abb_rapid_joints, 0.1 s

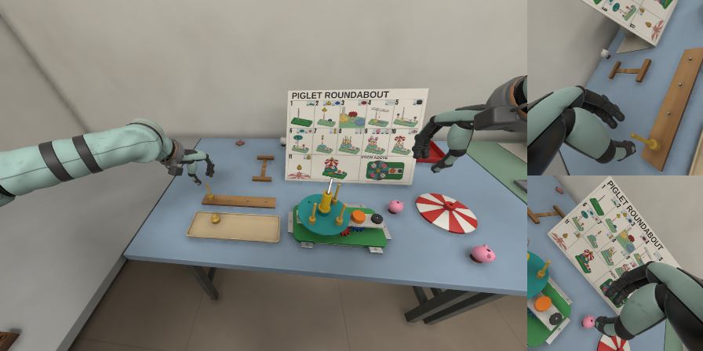R joints 129 85 -91 115 112 -78 73, 544 -214 254, -1 0 -100, 99 17 0, 27, tips 13 19 104, 20 58 105, 5 58 105. L joints 86 85 -69 104 97 -57 39, 598 284 105, 1 0 -100, -93 37 -1, 28, tips 12 -19 105, 20 -59 105, 5 -60 105. Torso joints 137. Base. Head 11 26. Camera 228 18 471, 73 17 -67, 18 -98 -5
T_ROB_R: MoveAbsJ [129.1,85.3,-91.3,114.6,111.8,-78.4,72.9], vmax, fine, tool0;
T_ROB_R: g_MoveTo 26.5;
T_ROB_R: Set_thumb [12.6,19.3,103.9];
T_ROB_R: Set_index [20.1,58.5,105.4];
T_ROB_R: Set_middle [5.0,58.3,104.9];
T_ROB_L: MoveAbsJ [85.8,84.9,-68.9,104.4,97.4,-57.0,39.2], vmax, fine, tool0;
T_ROB_L: g_MoveTo 27.7;
T_ROB_L: Set_thumb [12.5,-19.1,104.6];
T_ROB_L: Set_index [20.4,-59.3,105.4];
T_ROB_L: Set_middle [5.0,-59.5,105.4];
Set_torso [137.4];
Set_base [0.0,0.0,0.0];
Set_head [10.9,26.2];

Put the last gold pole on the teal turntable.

T_ROB_R: Set_thumb [12.7,19.3,104.0];
T_ROB_R: Set_index [20.2,58.4,105.4];
T_ROB_L: MoveAbsJ [85.4,84.6,-69.1,104.4,96.6,-56.7,39.4], vmax, fine, tool0;
T_ROB_L: g_MoveTo 28.0;
T_ROB_L: Set_thumb [12.7,-19.3,104.5];
Set_base [0.0,-0.1,0.0];
